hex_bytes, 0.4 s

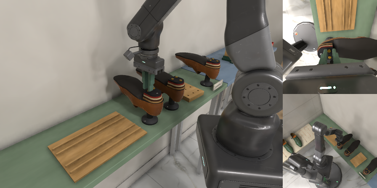R 24 349 653, 0 100 0, -70 0 71, 16. Camera 519, 0 50 86, 100 0 0

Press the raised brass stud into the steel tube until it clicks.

7FC8688B1800800800DA3
